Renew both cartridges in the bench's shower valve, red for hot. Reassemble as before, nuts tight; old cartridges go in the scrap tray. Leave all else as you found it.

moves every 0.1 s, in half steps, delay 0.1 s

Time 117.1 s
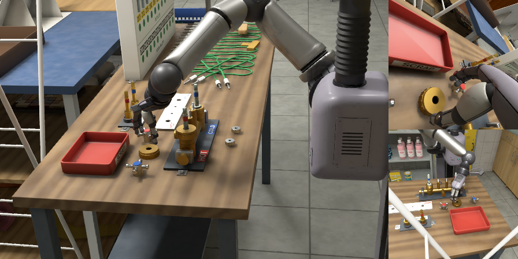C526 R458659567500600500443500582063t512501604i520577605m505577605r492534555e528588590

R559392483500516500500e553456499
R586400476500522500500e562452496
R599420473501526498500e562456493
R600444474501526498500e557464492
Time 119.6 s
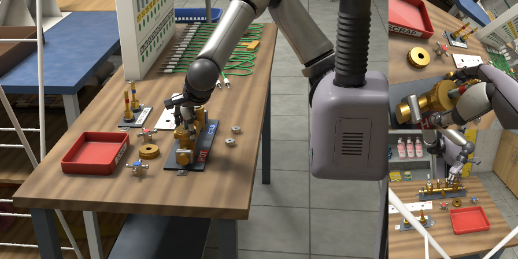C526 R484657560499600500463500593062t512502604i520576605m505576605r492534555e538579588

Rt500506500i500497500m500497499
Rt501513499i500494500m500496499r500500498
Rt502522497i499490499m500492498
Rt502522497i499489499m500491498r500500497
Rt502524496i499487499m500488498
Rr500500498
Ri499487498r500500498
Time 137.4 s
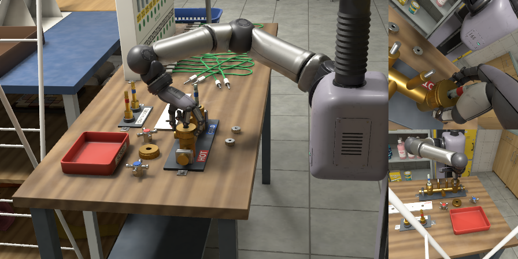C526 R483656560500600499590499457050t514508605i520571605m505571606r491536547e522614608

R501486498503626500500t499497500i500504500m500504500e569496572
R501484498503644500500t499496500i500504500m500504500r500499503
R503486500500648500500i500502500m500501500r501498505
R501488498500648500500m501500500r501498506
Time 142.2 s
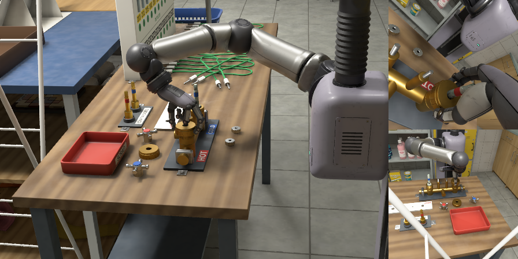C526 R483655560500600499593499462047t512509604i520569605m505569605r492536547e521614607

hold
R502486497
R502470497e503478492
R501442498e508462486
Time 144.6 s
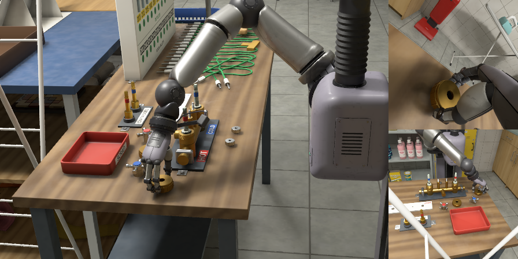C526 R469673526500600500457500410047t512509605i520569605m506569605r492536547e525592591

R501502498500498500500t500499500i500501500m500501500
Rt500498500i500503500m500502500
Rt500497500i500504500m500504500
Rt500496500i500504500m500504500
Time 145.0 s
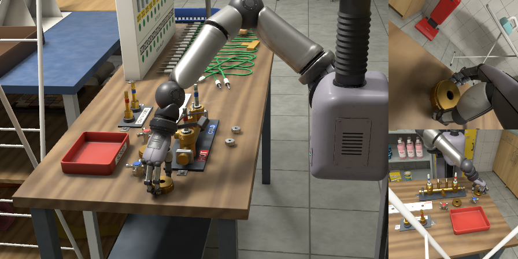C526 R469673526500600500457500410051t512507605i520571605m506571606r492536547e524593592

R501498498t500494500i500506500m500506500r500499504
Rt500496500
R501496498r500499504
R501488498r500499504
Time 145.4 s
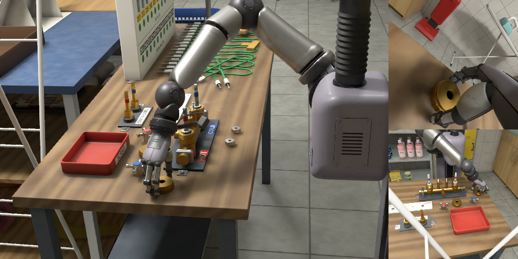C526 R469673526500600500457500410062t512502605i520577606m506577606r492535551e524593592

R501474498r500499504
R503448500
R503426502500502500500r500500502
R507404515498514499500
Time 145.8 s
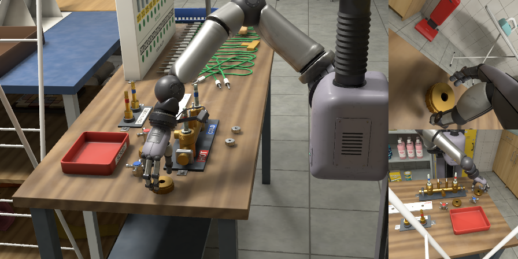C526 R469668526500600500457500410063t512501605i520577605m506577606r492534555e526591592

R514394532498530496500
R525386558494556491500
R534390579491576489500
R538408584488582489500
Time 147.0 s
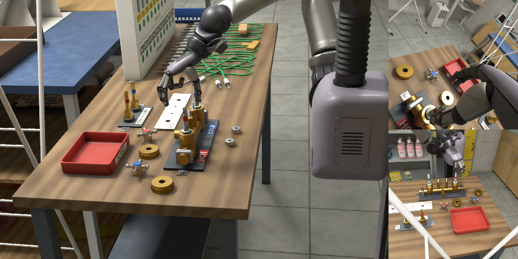C526 R483634558502598480400500492063t512501605i520577605m506577606r492534555e566581610

R503498510500514500500e504512515
Re500504503
hold
hold
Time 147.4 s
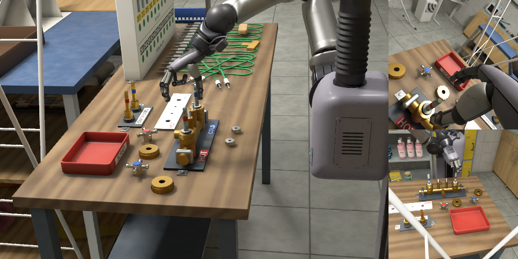C526 R483634561499598479400500501063t512501605i520577605m506577606r492534555e567584615

hold
Rt500499500i499502500m499496499
Rt500496500i497505500m499484493
Rt501492499i495509499m499466478
Rt500490499i494509499m500465465
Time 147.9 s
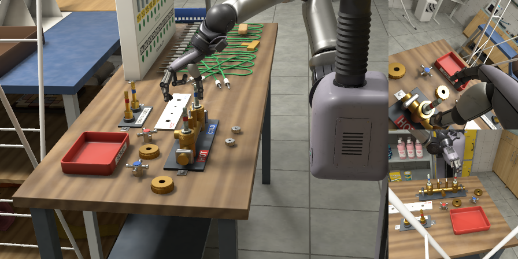C526 R483634561499598479400500501062t512499605i518581606m505566602r492534555e567584615

Ri498507499m499477467
Rt500495499i498504499m500492481
Ri498501500m501498493
Rm501500495
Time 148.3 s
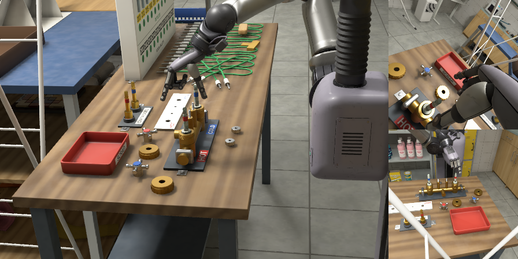C526 R483634561499598479400500501060t512490603i515589604m505537566r492534555e567584615

Rt500503501i498497501
R500502497500504500500t500509500i499491499
R500506497500510500500t500511497i500484491e500496497
R501514498500512500500t500512493i500486489e497498498
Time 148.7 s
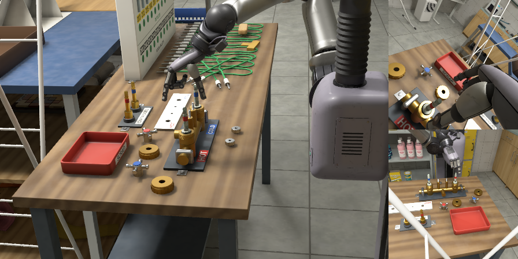C526 R483634561499598479400500502051t512495604i512582605m506537562r492534555e567584615

R501522498500512500500t501512487i501490488e492502501
R501536498500508500500t501511489i501491494e487508508
R500548497500506500500t500511493i501490498e479518515
R500560497t500509497i501489499e472528522
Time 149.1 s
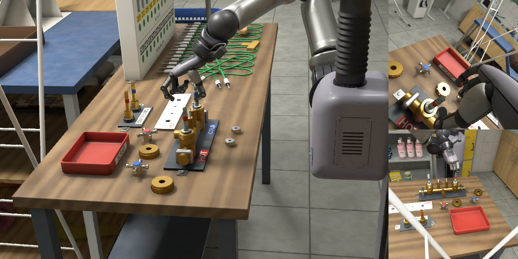C526 R484639561498598479400500509029t514510592i513566592m506537562r492534555e566584615

R500566497t500505499i500495500e467538528
R500558497i500496500e470536525
R500542497t500501500i500498500e478530521
R500522497t500501500
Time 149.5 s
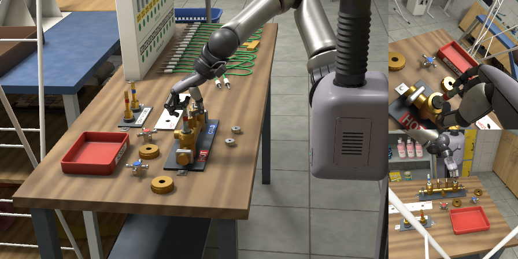C526 R483649561498598479400500510018t513517590i514558592m506537562r492534555e561589619

Rt501504500
Rt500503500
R501500498t500505499i501494498m500500499r500500499
Rt500502500i500497500m499500500r500499500
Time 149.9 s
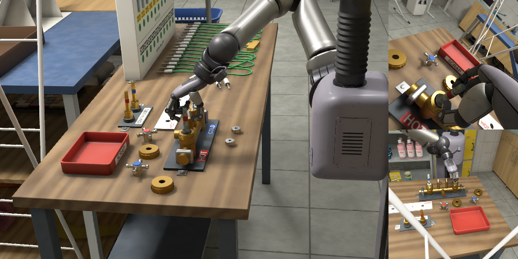C526 R483651560498598479400500510013t514521590i514556591m506537562r492534555e560591620

Rt501504500i501495500
Rt501503500i500496501m500500501r500500501
Rt501504500i501495500
Rt500503500i500495500
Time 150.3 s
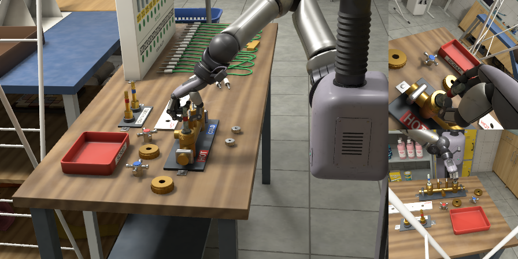C526 R483651561498598479400500510007t515524590i515551592m505537562r492533556e560591620

Rt500503500i501495500
Rt500503500i500500499
Rt500503500i500501499
Rt501508496i502490494m500500499r500500498
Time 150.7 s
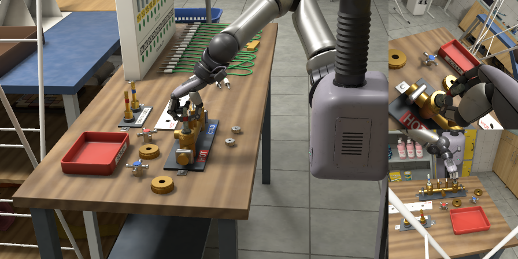C526 R483651561498598479400500510003t515527591i515549592m505537562r492534556e560591620

Rt502518489i504480487m500500497
Rt504524482i506475479r500500497
Rt503523483i505476480m500500497
Rt503521486i505478484m500500497r500500498
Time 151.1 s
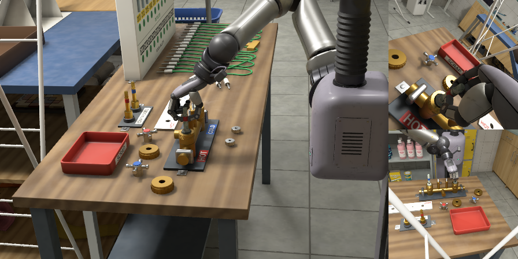C526 R483651561498598479400500510002t515528590i516548592m505537560r492534553e560591620

Rt503517490i504481488r500500498
Rt502513492i503484490m500500497r500500498
Rt503516489i504482487r500500498
Rt503519487i505480485m500500497r500500498
Rt503522484i505477481r500500498
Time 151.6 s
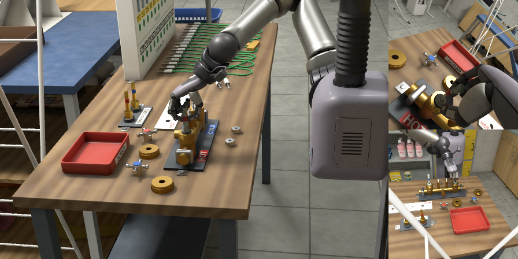C526 R483651561497598479400499510002t514528591i515548592m505537555r492534550e560591620

R502490497t504525482i506476479m500500498r500500498
R502480497t505526480i507475477m500501498r500501498e503508507
R502470497e503510510
R501460498e502512511
R501456498e503508510
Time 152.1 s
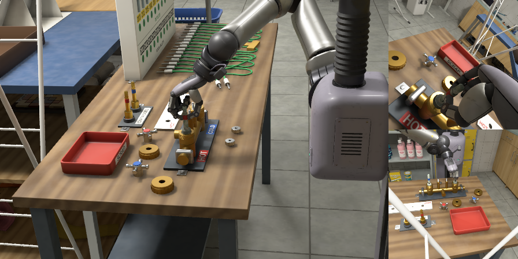C526 R483648561498598479400500510002t514529591i515548593m505538553r492535548e560593621

R500452497r500501499e500508507
R490452500e494510505
R476456505
R445472515501502498500
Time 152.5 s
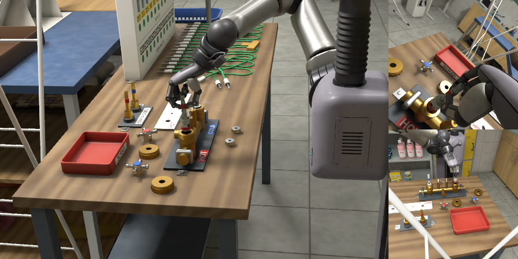C526 R482642561497598479400499510001t515529591i515548593m505538553r492536547e560594622

R413492521501504498500
R379500528500506500500
R357504535500508500500
R343512540500508500500
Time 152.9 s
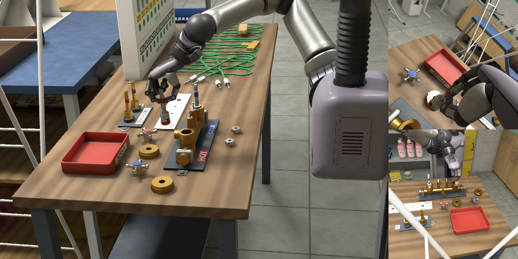C526 R467640565498598479401500512001t516529591i515548593m505538553r492536547e553593619

R340526540502508501500
R353546537500506503500
R371560532500506503500e406552457
R402558523500506503500e426552466
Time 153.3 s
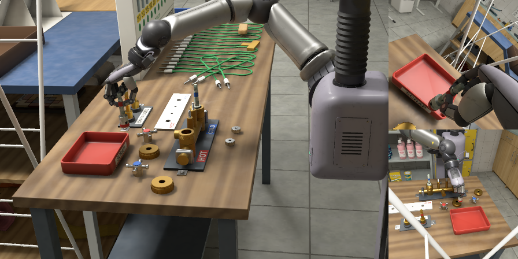C526 R441645571497598479401501516001t516529591i515548593m505538553r492536547e536595610

R432546515
R465526507
hold
R498500499
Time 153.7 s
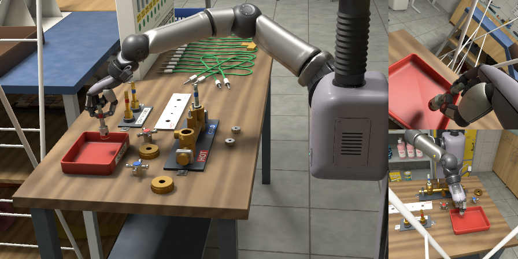C526 R429652574496598479402500518001t516529591i515548593m505538553r492536547e525603605

hold
hold
R501506498
R501514498t502524480i507474475
R501532498
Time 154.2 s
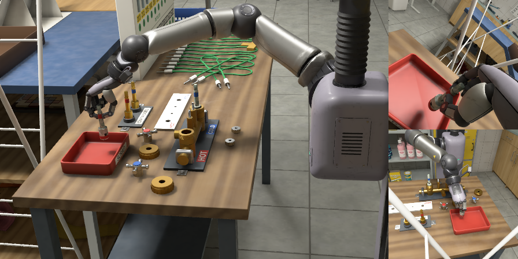C526 R429653574496598479402500518001t516529591i515548593m505538553r492536547e525603605

R501542498
R502542497
R502532497
R504520498
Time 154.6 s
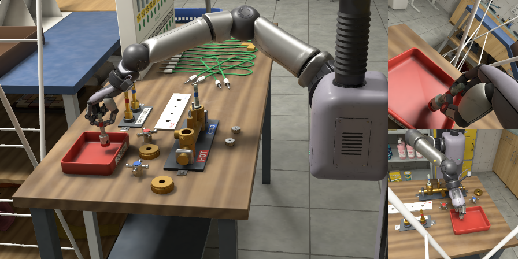C526 R429659575496598479402500518001t515529591i515548593m505538553r492536547e524605605

R503512500t502520486i505478482
R501504498t501507496i502491495
Rt501499500i500501500
Rt500498500i499502500
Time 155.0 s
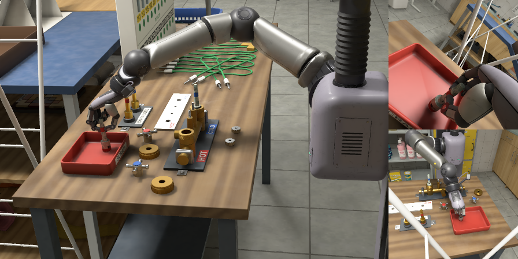C526 R429662575496598479402500518002t515529590i516548593m505538553r492536547e524605605

Rt501497500i499504500
Rt500496500i499505500
Rt500490500i499511499m500499504r500499504
Rt499492500i499508499m500500505
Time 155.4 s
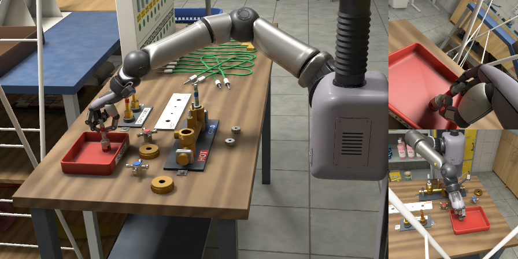C526 R429662574496598479402500518007t515525590i515552593m505538553r492536547e524605605

Rt499496500m500500505r500500505
Rt499500500m500500505r500499505
R501492498m500499504
R501482498500498500500t500501500m500499504r500499503
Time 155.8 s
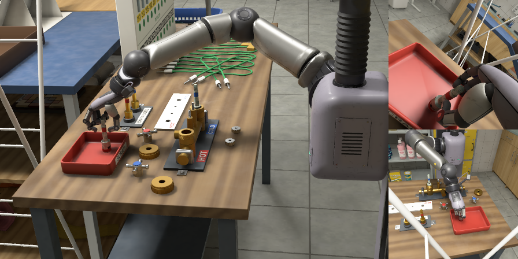C526 R429662574496598479402500518017t514519591i514559592m505537558r492535552e524605605

R501460498
R501434498i500499500
R502412497e510480497
R504396498e510476493
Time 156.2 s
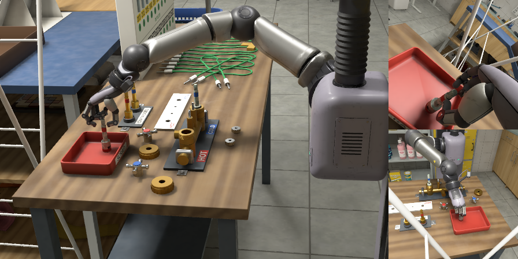C526 R429657575496598479402500517016t514519591i514559592m505536562r492534555e524604605

R513396502e517472497
R529406508500498500500e527470507
R554426517500496500500t500502500i501497499e547472531
R581452528500494500500t500509497i501491496m500500498r500500499e569480555
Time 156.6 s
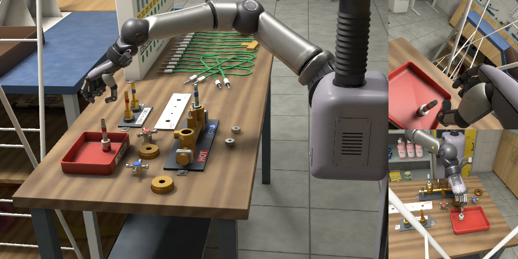C526 R431640575496598479401500517015t514520591i514559592m505536562r492534555e527599605

R605474539500492500500t500504499i501496499m499500500r499500500e591490575
R625490546500490500500t501510497i502491497m500500498r500500498e608504586
R638496548500490500500t500497501i499504502m500500501r500500501e619520588
R644500550501488498500
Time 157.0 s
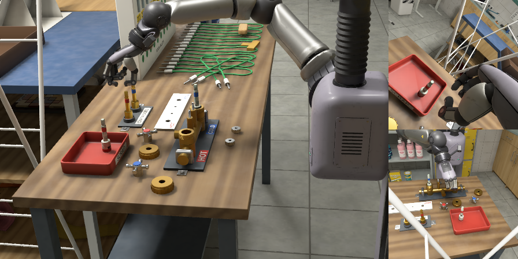C526 R447634581497598479401499513006t514526589i516552590m505536561r491534555e541597616

R644500550501488498500
R641500550500488497500t500497501
R632500546500488497500i500501500e600596560
R617500540500490497500e582604547
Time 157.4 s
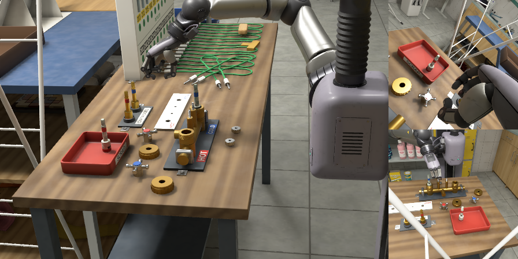C526 R471634590498598479400499507011t514523590i514556591m505536562r492534556e563605629

R590500533501492498500e558592532
R562500523
R538500512
R518500506
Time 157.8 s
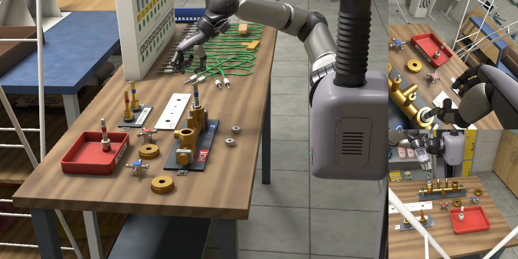C526 R488634596499598479400499502012t514522590i514557591m505536562r492534556e574621636

hold
hold
hold
R498506499500498500500
R498518499
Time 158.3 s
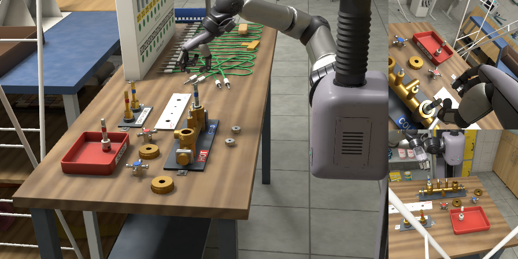C526 R490634597500598479400500501012t514522590i514557591m505536562r492534556e576622636

R498538499
R500556497
R500568497
R501572498
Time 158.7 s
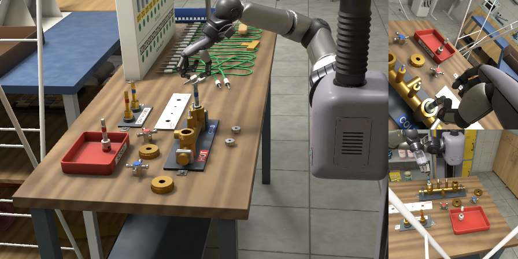C526 R490639598500598479400500501012t514522590i514557591m505536562r492534556e577625637

R501558498
R501540498
R500520497
hold
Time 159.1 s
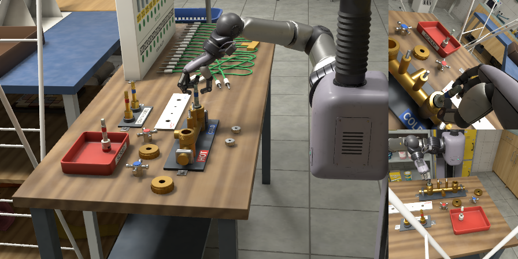C526 R490650598500598479400500501012t514522590i514557591m505536562r492534556e579630637

hold
Rt500504500i500496500
Rt500505500i500495500
hold
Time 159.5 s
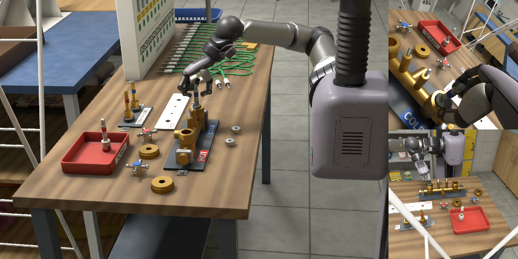C526 R490651597500598479400500501011t514523590i514556591m505536562r492534556e579631637

Ri500495500
Ri501495500
Rt500501500i501495500
Rt500502500i500500499
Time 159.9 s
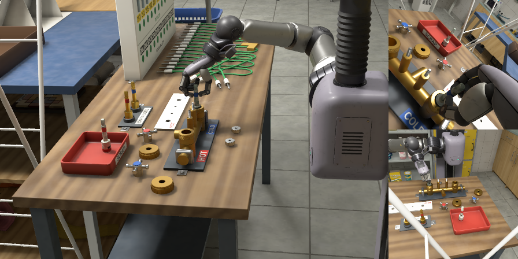C526 R490651597500598479400500501004t514527590i515550592m505536562r492534556e579631637

Rt500503500i500501499
Rt501509495i502490494m500500499r500500499
Rt502518488i504480487m500500497r500500497
Rt504524482i506475480
Rm500500497
Rt504525481i506475479m500500497r500500498
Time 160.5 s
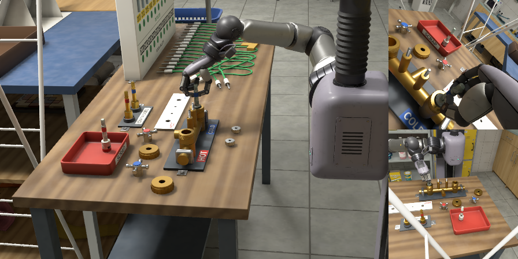C526 R490651598500598479400500501001t514529590i516549591m505536560r492534553e579631637

Rr500500498
Rm500500497r500500498
hold
Rm500500497r500500498
R500490500
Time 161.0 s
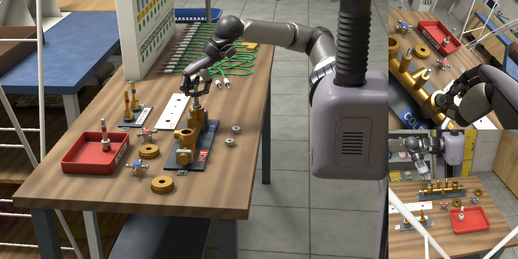C526 R490651597499598479400500501001t514530591i515549592m505536556r492534551e579631637

R500480500
R500468500m500501499r500501498
R501460498
R502456497
